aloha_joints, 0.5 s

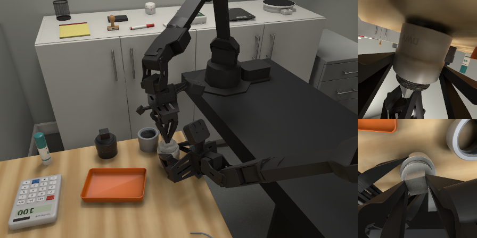R joints 39 22 93 10 63 -144, 388 -162 88, -6 15 -99, -3 -99 -15, 24. L joints 60 53 77 -17 -27 12, 384 -151 48, 36 -90 -25, 93 37 1, 58. Camera 576 430 573, -29 -77 -57, -94 35 0
[1.052, 0.927, 1.347, -0.295, -0.468, 0.217, 0.88, 0.682, 0.382, 1.627, 0.181, 1.091, -2.512, 0.37]

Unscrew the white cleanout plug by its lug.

[1.051, 0.927, 1.347, -0.295, -0.468, 0.228, 0.82, 0.682, 0.382, 1.624, 0.177, 1.094, -2.967, 0.85]
